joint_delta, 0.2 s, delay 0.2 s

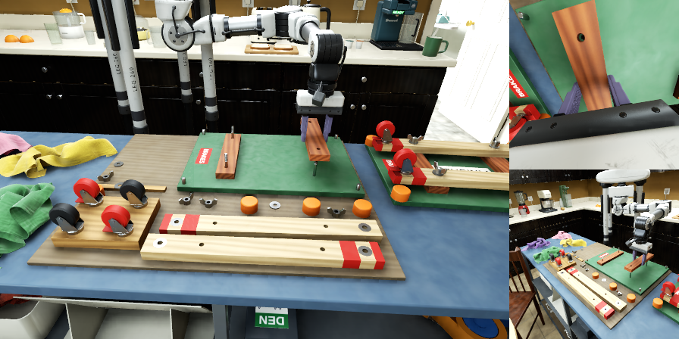R joints -62 96 93 93 83 87 5, 768 146 904, 0 -1 -100, -57 -82 0, 47. Torso joints 625. Base. Camera 1288 -400 1263, -70 47 -54, 55 83 2

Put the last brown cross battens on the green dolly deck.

R504497506498503500503490
